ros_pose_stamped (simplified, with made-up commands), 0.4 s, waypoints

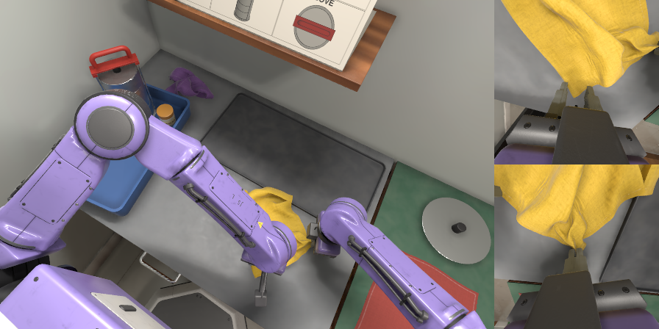R 471 -173 29, 0 0 -100, 93 38 0, 2. L 344 -75 43, 0 1 -100, 23 -97 -1, 34. Base. Camera 219 -79 798, 40 22 -89, 55 -84 4
right_pose: {position: {x: 0.4707, y: -0.1730, z: 0.0291}, orientation: {x: -0.558, y: -0.830, z: 0.002, w: 0.000}}
right_gripper: {position: 0.0019}
left_pose: {position: {x: 0.3443, y: -0.0746, z: 0.0428}, orientation: {x: -0.993, y: -0.115, z: 0.002, w: 0.005}}
left_gripper: {position: 0.0345}
base: {forward: 0.0000, left: 0.0000, turn_left: 0.000}

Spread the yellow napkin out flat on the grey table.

right_pose: {position: {x: 0.4730, y: -0.1739, z: 0.0331}, orientation: {x: -0.568, y: -0.823, z: 0.003, w: 0.001}}
right_gripper: {position: 0.0000}
left_pose: {position: {x: 0.3450, y: -0.0806, z: 0.0235}, orientation: {x: -0.993, y: -0.114, z: 0.000, w: 0.003}}
